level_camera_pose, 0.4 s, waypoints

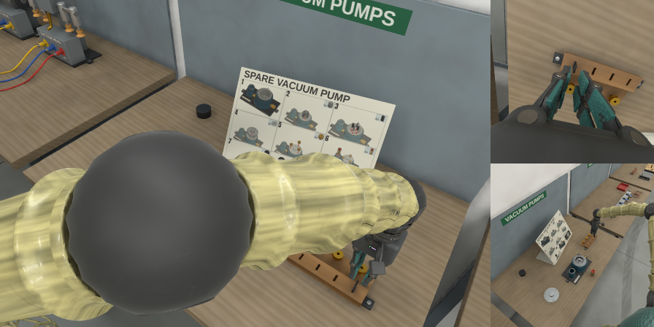R 264 692 386, 0 100 -1, -81 0 59, 16. Base. Camera 1653, 1 70 71, 100 -2 0
R566673346500600499419500559016 B500500500

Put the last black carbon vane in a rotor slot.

R566678346500600499421500561016
